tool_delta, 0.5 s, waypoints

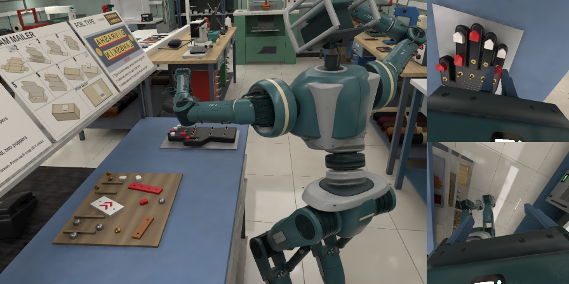R 510 324 1477, 0 100 0, 90 0 44, 110. L -149 578 1462, -1 100 -1, 12 1 99, 16. Base. Camera 646, -2 43 90, 100 5 0

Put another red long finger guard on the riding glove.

L499499515500500501492 B500500500
